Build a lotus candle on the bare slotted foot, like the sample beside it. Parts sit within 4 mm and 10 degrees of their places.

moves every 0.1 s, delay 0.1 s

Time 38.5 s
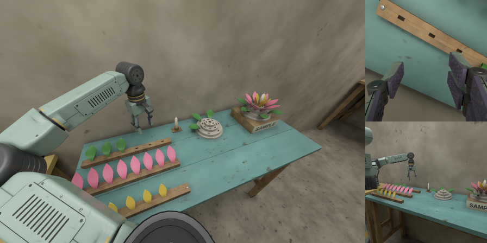C541 R452598354499600501431500428056e415555276

R441505480499528500500e490500462
R449510482499525500500e492505469
R462519487500518500500e493513479
R476528492500511500500
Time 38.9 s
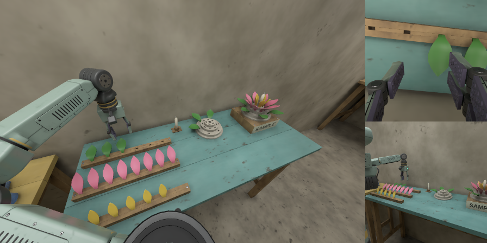C541 R429601346500600500409500458056e411557261

R489531497500506501500
R497529499
R500524500
R500519500
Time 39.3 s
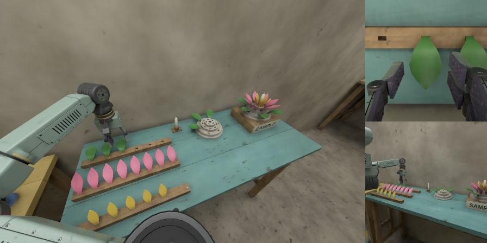C541 R424613345500600500406500465056e409563257

R500513500
R501508500
hold
R500501500
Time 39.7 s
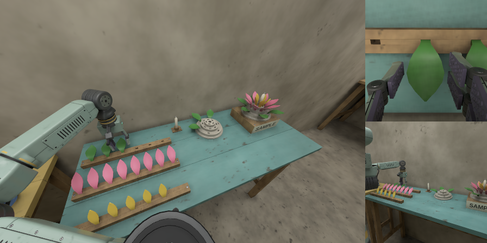C541 R424618345500600500406500465056e408566256

hold
hold
R500500500500500500486
hold
hold
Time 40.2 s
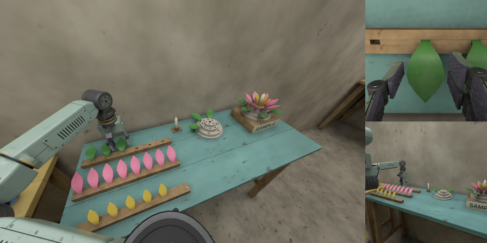C541 R424618345500600500406500465054e408566256

hold
hold
hold
R500496500
R500490500
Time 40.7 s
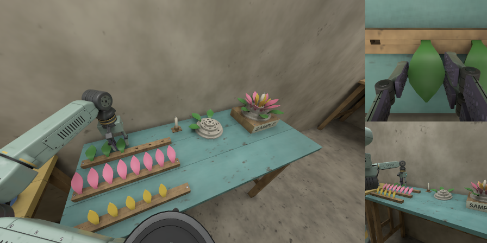C541 R424618345500600500406500465044e408566256

R500480501
R500470501
R504469501500497500500
R511475501500493500500
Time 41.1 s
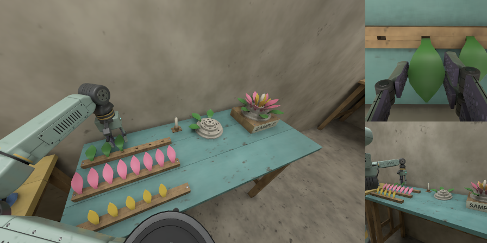C541 R424610345500600500406500465044e409563257

R524485503500484500500
R539494506500474500500
R553499508500465500500
R561500509500460500500
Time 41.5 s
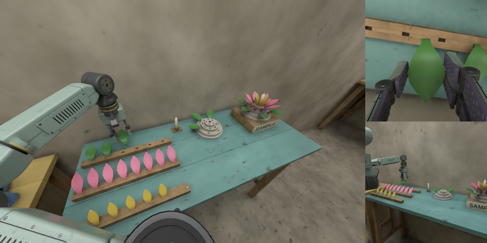C541 R434603346500600500416500445044e411557260

R566500510500456500500
R566500510501455500500
R567500510501455500500e518487538
R567500510500455500500e518499544
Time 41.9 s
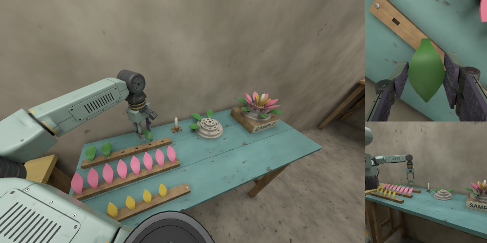C541 R459603350498600500461500408044e416548272

R565500510500455500500e522501546
R566500510500455500500e526500546
R567500510500455500500e531499546
R567500510500454500500e535500546
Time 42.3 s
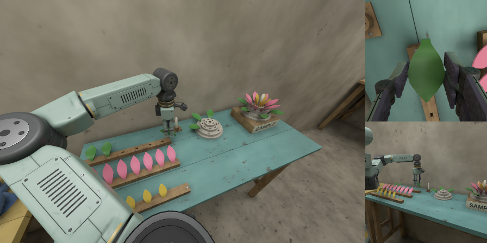C541 R487603354497600499524500403044e425547290

R566500510500454500500e539501544
R566499510500455500500e541503542
R565500509500457500500e543505539
R558500509500461500500e541500530
